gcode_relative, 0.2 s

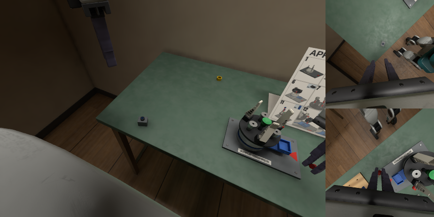R 449 -278 109, -15 -7 -99, 71 68 -15, 12. L 400 329 307, 0 0 -100, -61 -79 0, 36. Base. Camera 140 34 511, 59 29 -76, 44 -90 0

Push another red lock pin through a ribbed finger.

T1 G91 G1 X-7.8 Y29.0 Z2.5 A-5.9 B-4.2 C12.3 S0.4
